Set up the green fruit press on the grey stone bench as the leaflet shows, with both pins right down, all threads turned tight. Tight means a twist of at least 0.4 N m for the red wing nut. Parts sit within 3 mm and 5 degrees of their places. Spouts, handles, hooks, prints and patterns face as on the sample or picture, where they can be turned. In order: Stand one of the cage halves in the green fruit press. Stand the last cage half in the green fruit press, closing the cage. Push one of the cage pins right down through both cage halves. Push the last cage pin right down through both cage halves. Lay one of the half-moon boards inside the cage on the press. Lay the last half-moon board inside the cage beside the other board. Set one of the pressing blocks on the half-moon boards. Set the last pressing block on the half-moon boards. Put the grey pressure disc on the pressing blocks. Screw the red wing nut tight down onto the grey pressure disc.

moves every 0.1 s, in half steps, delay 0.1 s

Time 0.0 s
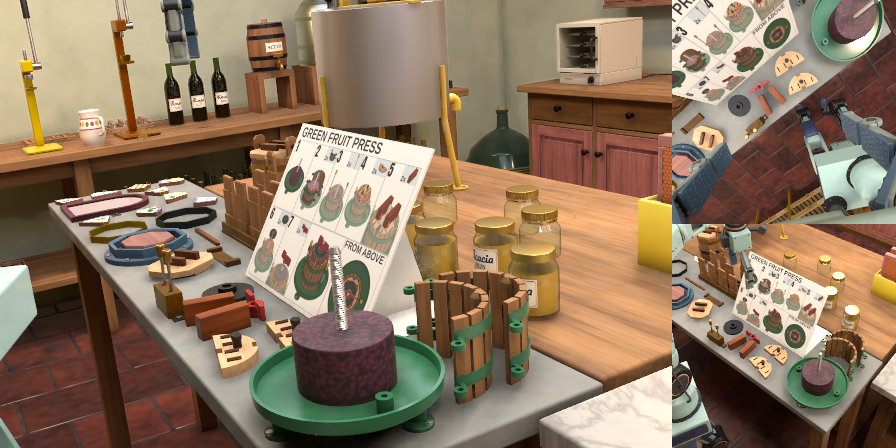C516 R443515536500600500507500400138e373454484

hold
R507506497500496500500
R518514491500488500460
R531526486500480500460
R543536478500472500460
R552546475500468500460
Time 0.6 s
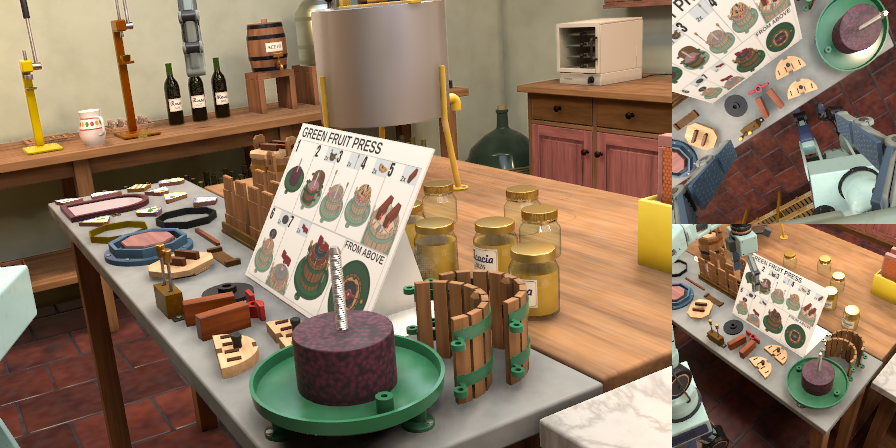C516 R448519534500600500518500402123e375454484

R554548474500466500460
R554548474500464500460
R554548474500464500460
R556550473501464497470
R554548474501464497500
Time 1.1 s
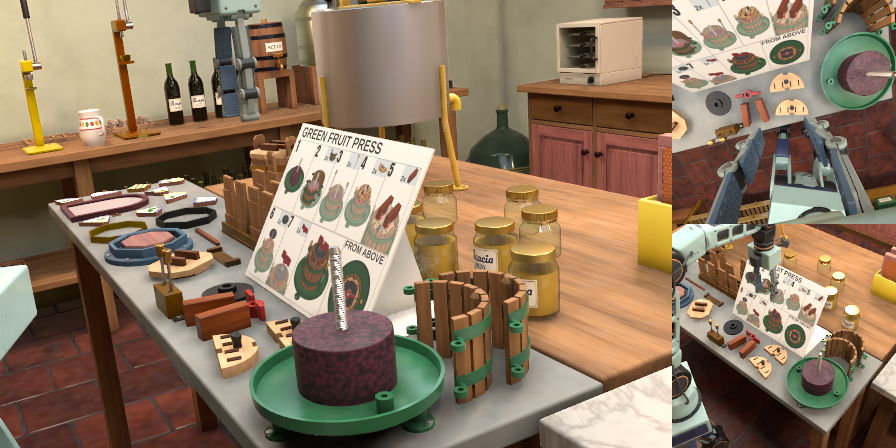C516 R463533527499600500550500413051e384456487

R552548473499464498500
R554550474499464498500
R555548476500464500500
R556548473500464500500
R554550474499464498500
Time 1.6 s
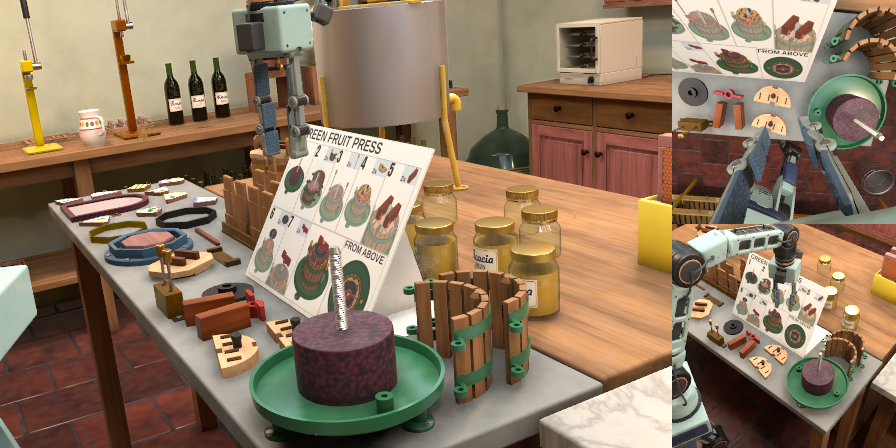C516 R478546520499600500576501435043e395460489

R554550474501464497500
R554548474501464497500
R555548471499464498500
R554550472500464500500
R554550474500464500500
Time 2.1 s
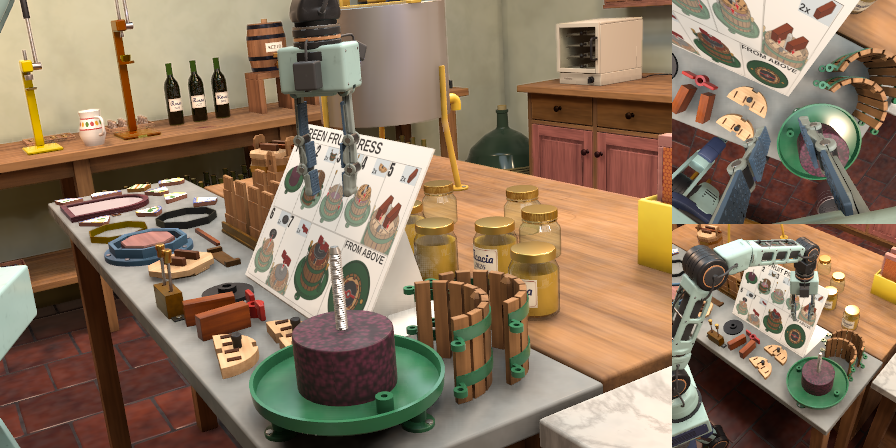C516 R492560512499600500593501464043e409467489

R554550474499464498500
R554548474501464497500
R554548474501464497500
R555550471499464498500
R552548475499466498500
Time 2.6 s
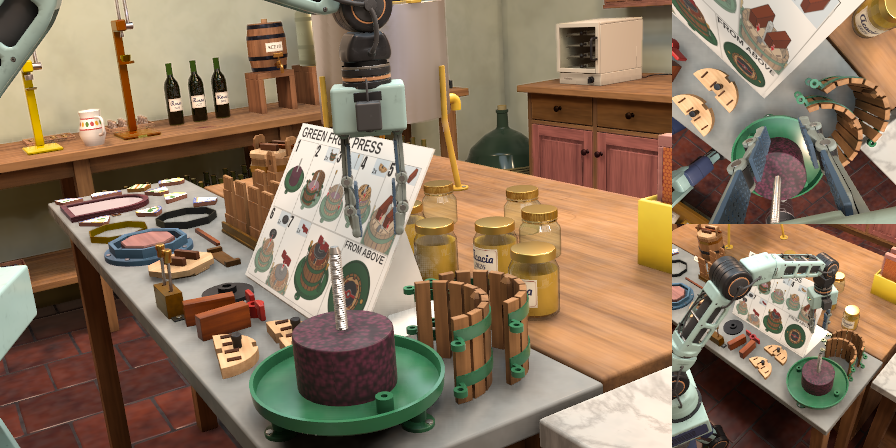C516 R507574505499600500600501498043e424477486

R548544479502468499500
R539534480501476497500
R526524485499484498500
R515512494499490498500
hold
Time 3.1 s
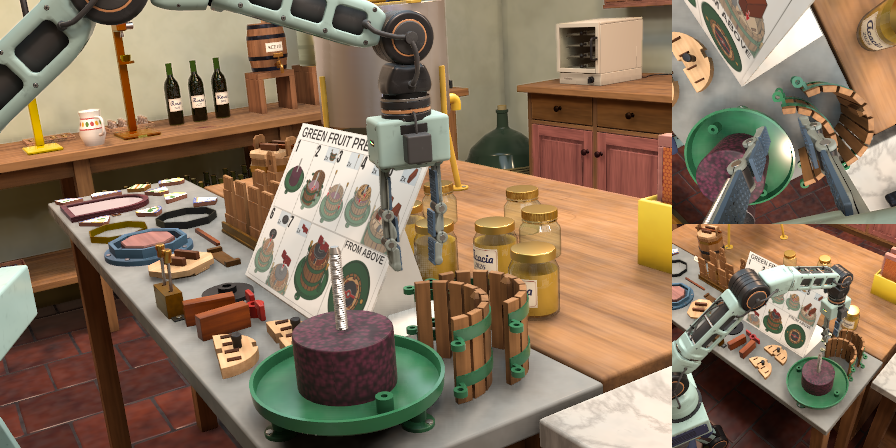C516 R517583500499600500598501522043e434488483

hold
hold
B501499500
B510494500
B523487500
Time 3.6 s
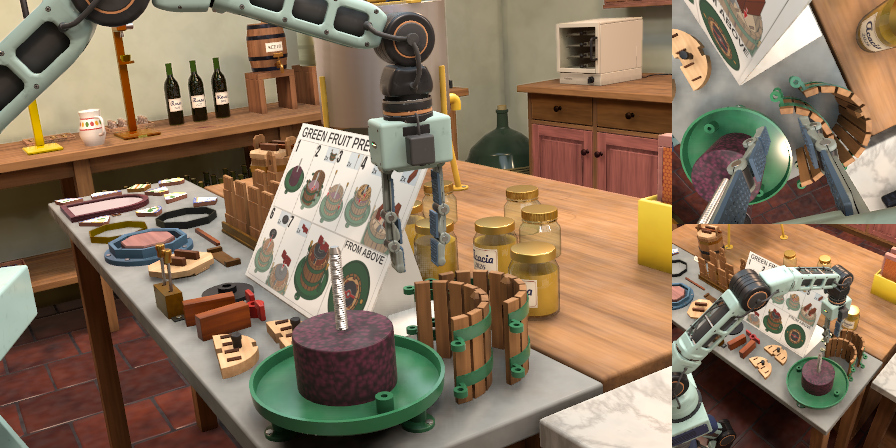C516 R518583499500600500597500522043e435488483

B534481500
B537479500
B532481500
B519488500
R498500501
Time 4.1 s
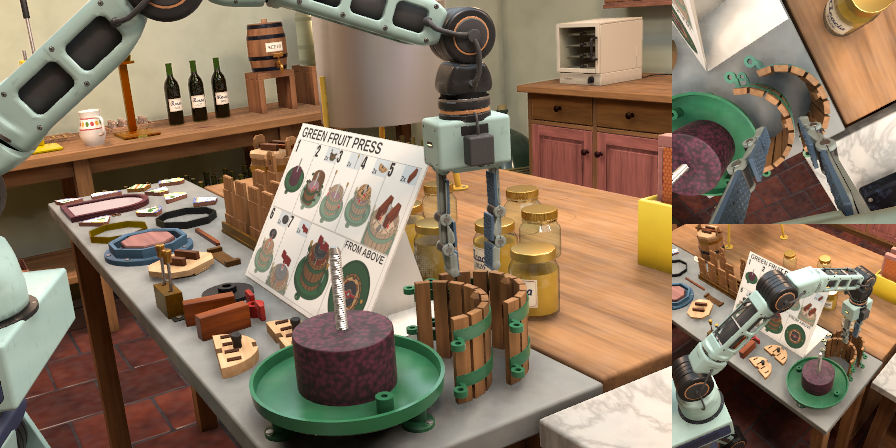C516 R536584491500600500597500522043e451488475

hold
hold
hold
hold
hold
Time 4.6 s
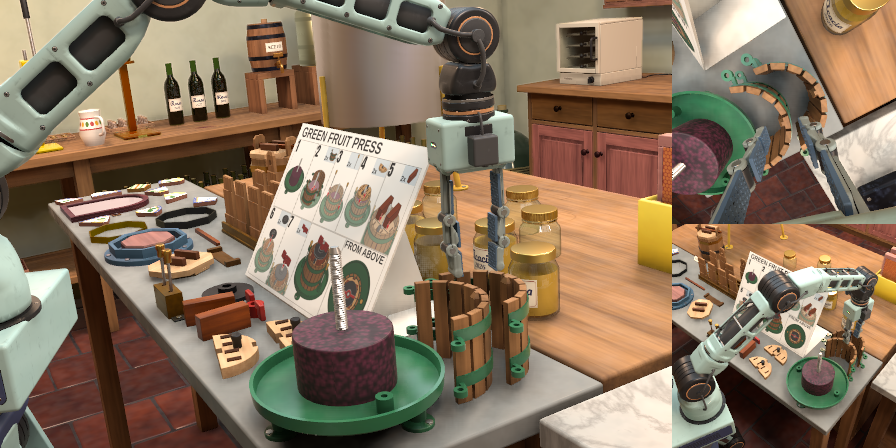C516 R536584491500600500597500522043e453488474

R500520500
R502540499
R502554499
R502556499
R502550499
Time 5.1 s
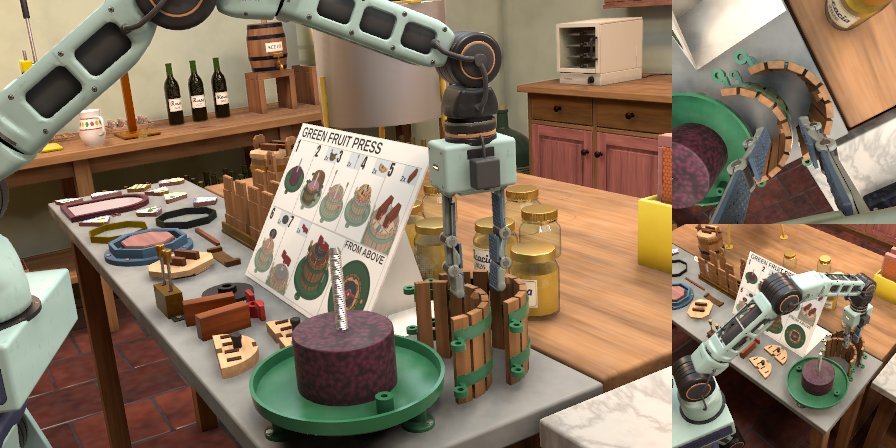C516 R536592491500600500597500522043e455491475

R502538499
R502520499
hold
hold
R500500500500500500460
R500500500500500500460
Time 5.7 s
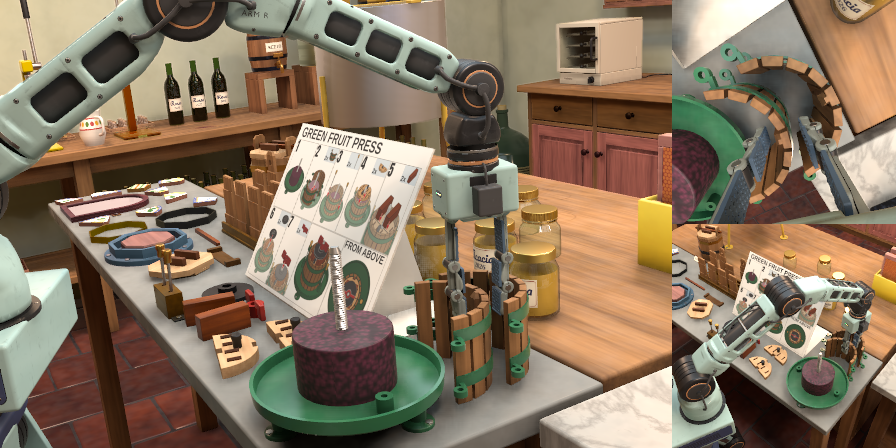C516 R537599490500600500597500522043e457494475

R501500502500500500460
R501500502500500500465
hold
R500500500
hold
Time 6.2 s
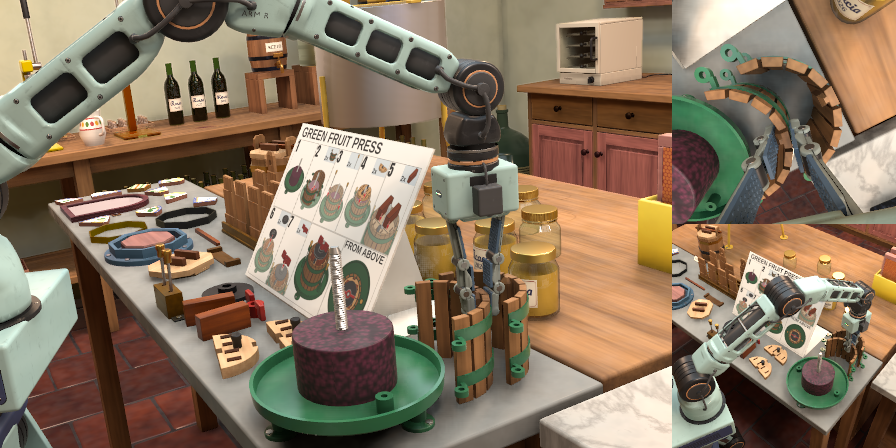C516 R537599490500600500597500522018e457494475

hold
hold
hold
R500484500
R500468500
R500442500
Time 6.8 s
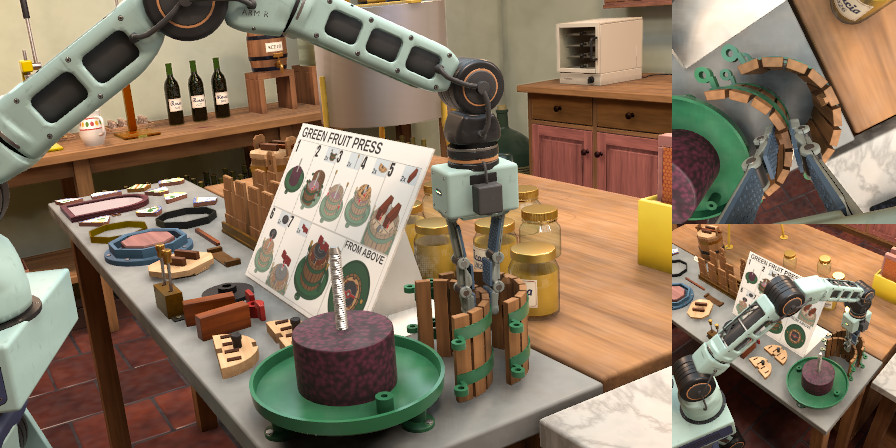C516 R537598490500600500597500522018e457494475

R498424501
R500422500
R499432498
R499452498
R500466500
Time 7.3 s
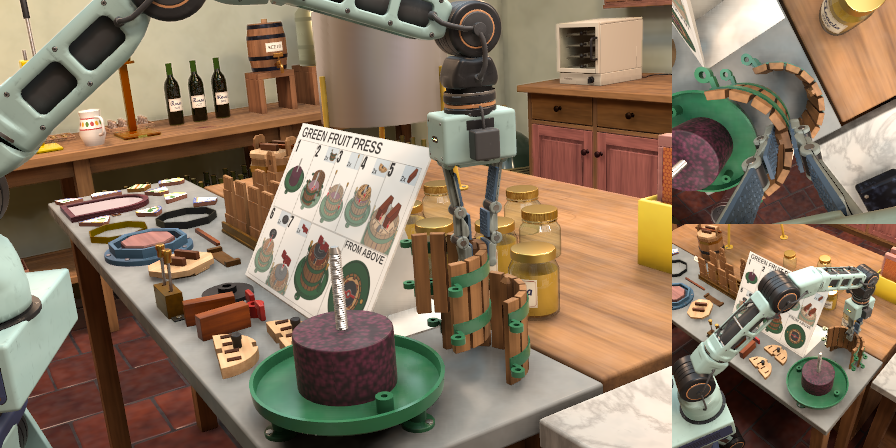C516 R537581490500600500597500522018e453488474

hold
hold
hold
hold
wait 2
R496494480501510502500
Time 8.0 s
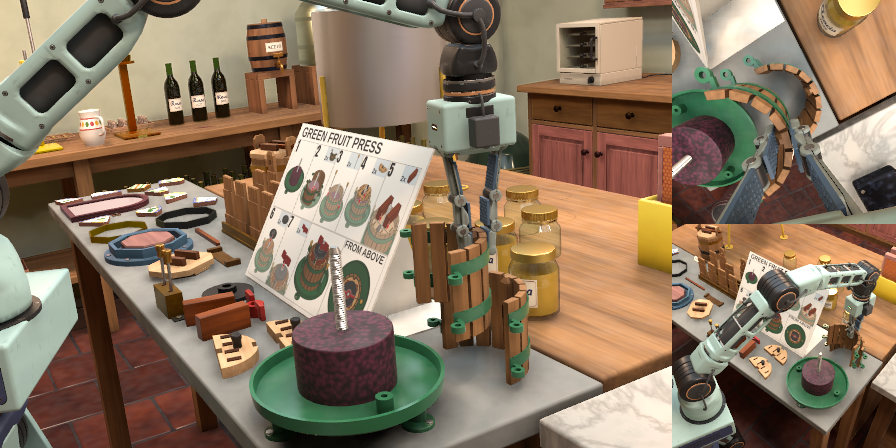C516 R537578491500600500597500522018e452487474

R491494456501522502500
R484494429500538500500
R479494414498550501500
R467494406499558503500
R460496406500562500500
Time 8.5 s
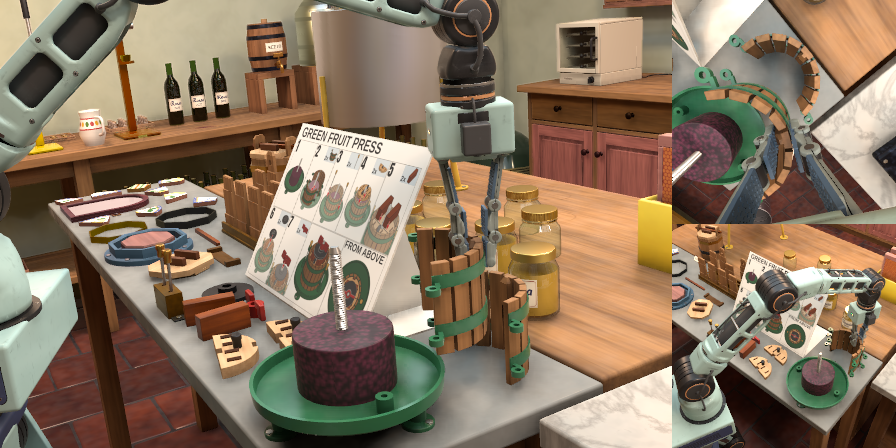C516 R534578477500600500600500496018e449483469

R449498410498566501500
R443496422499568503500
R439498434499566503500
R434500442499566503500
R431500452499566503500
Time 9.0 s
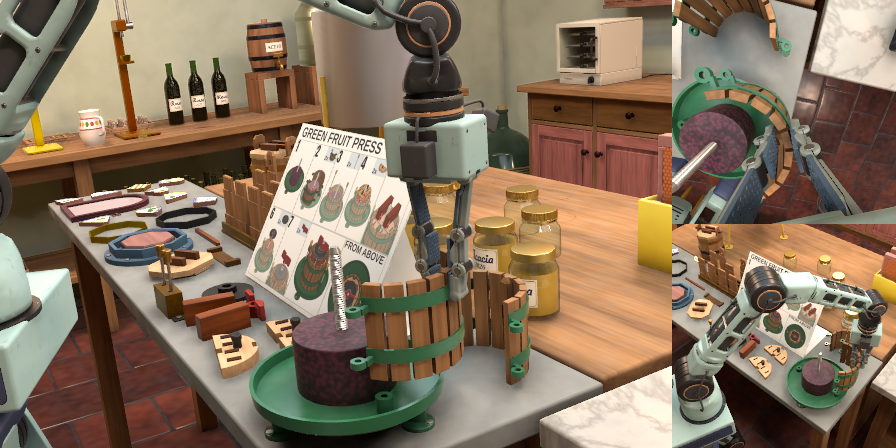C516 R520578454501600500578499438018e438473464

R428500460501568502500
R428500471501568502500
R425500478501568502500
R427500490501566502500
R426500499501566502500
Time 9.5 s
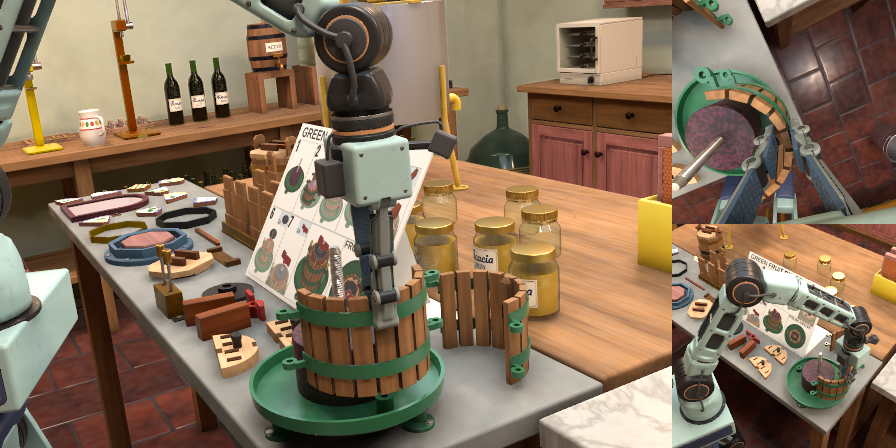C516 R501579444501600499525499403018e426465465

R428500507501568502500
R431500515501568502500
R436500523501566502500
R439502531501568504500
R446500539503568501500
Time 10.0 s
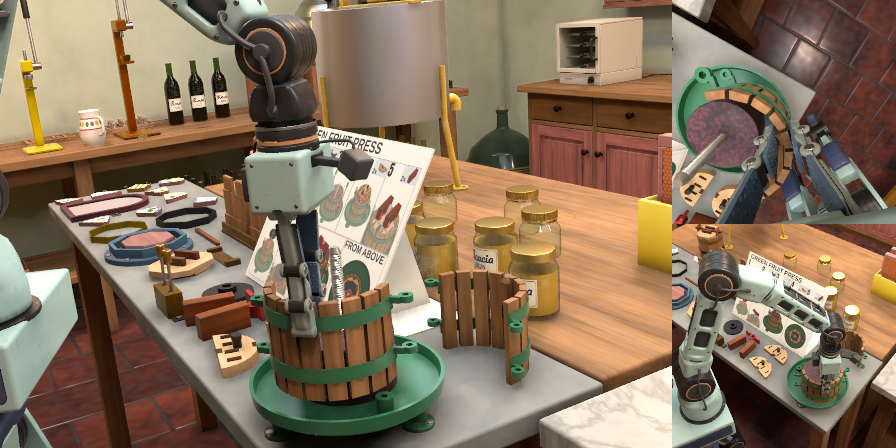C516 R482580447500600499462499408018e412459468

R453500545503566501500
R462498545501560502500
R474498543501552502500
R493506537502538499500
R507514529502524499500
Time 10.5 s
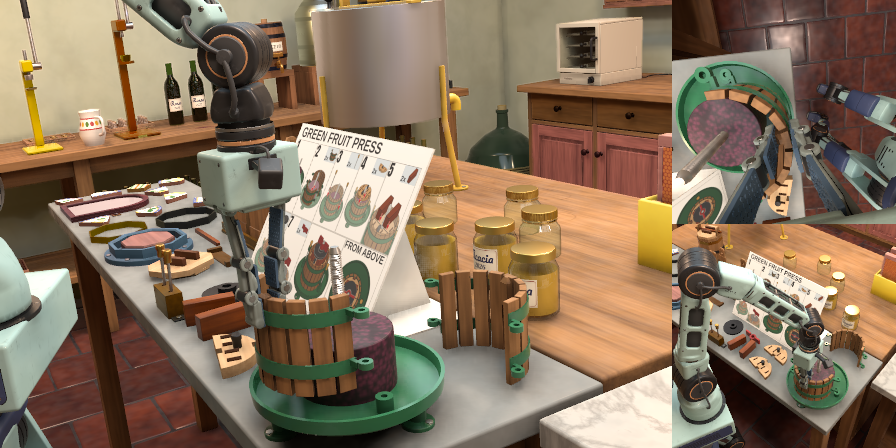C516 R470581458499600499417499444018e402456470

R518518519
R520518513
R511510506
hold
hold
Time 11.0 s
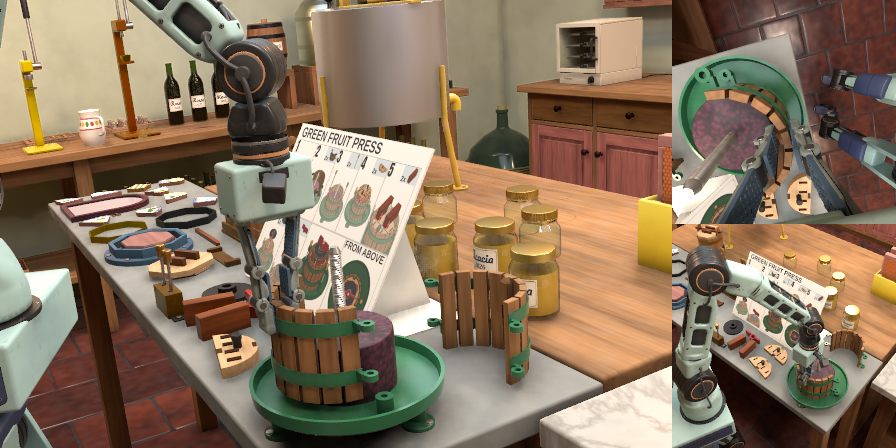C516 R474586463499600499412498453018e408457472

hold
R507504501
R513510506
R516512507499502498500
R511508506e513506512
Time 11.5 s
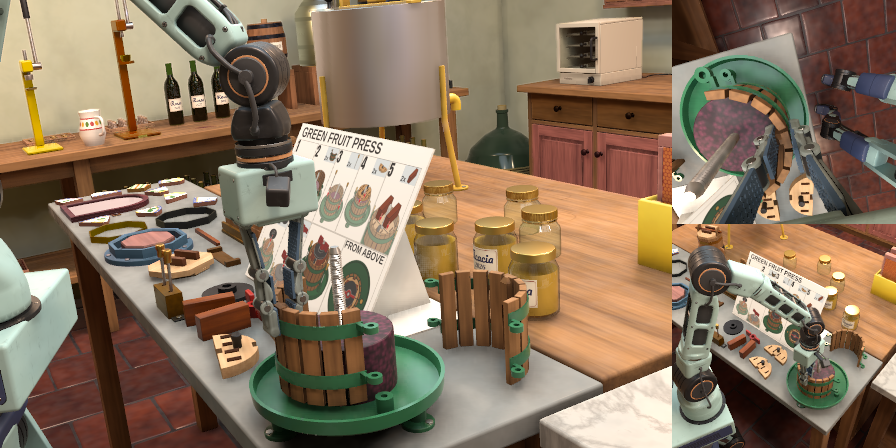C516 R475587463499600499412499453018e410458473

R505504502
R503502501
hold
R500500500
hold
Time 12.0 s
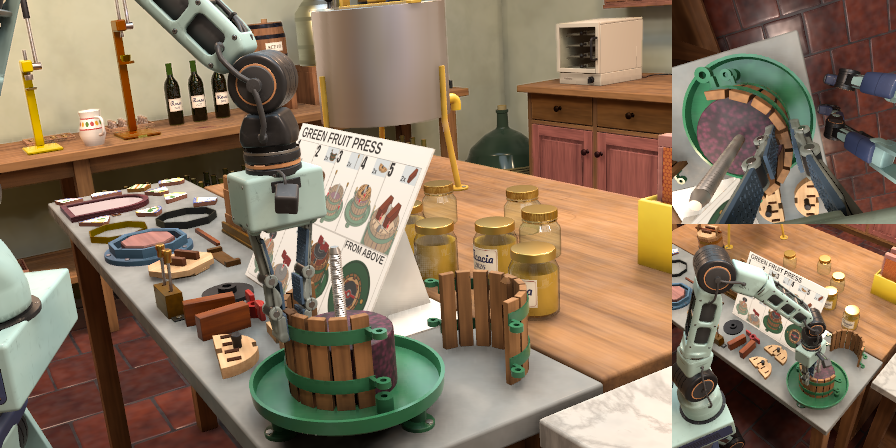C516 R477589464500600499411500454018e412459475

hold
R500496500
hold
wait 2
R500500500500500500521
hold
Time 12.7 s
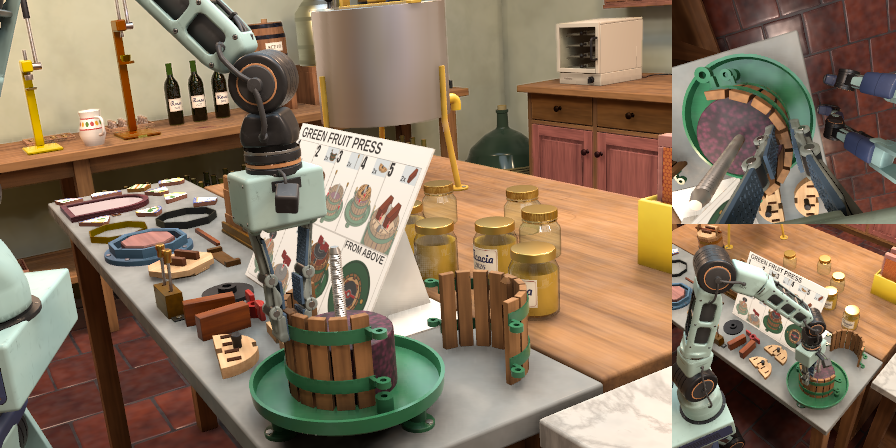C516 R477589464500600499411499454018e412459475

hold
hold
hold
hold
R500494500
R498476501
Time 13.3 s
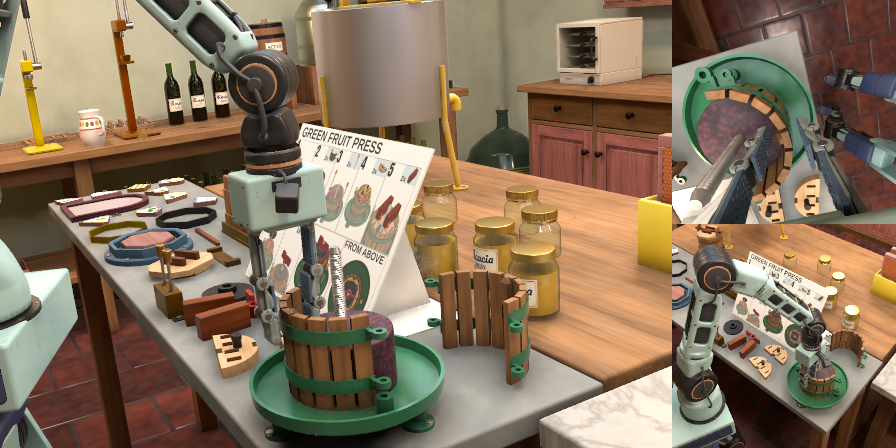C516 R477589464500600499411499454039e413459475

R499456498
R503440492
R515438483
R533448470
R555460465500498500504
